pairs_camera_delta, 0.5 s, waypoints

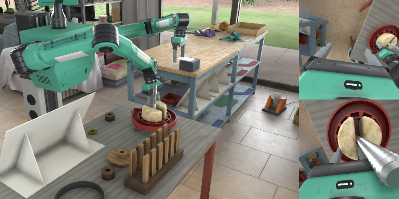R 26 26 1552, 16 95 28, -62 32 -72, 49. L 164 -236 1665, -2 92 40, -44 35 -83, 110. Base. Camera 768, 2 -91 -41

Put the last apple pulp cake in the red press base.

R: position x=-1 y=+10 z=+5 rotation rx=-0.1 ry=-0.2 rz=-0.1 grip=-10 | L: position x=+0 y=+0 z=+0 | base forward=+0 left=+0 turn_left=+0.0
